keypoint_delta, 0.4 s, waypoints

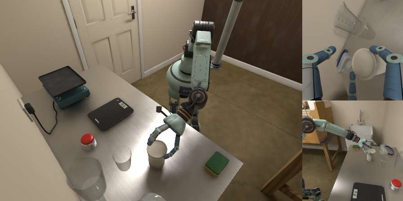R 11 596 386, -68 48 -55, 37 88 31, 94, tips 0 -54 147, 48 28 146, -48 27 147. Camera 733, -1 68 74, 100 1 0

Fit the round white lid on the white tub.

R495497495509536506510500506i487498500m514498499
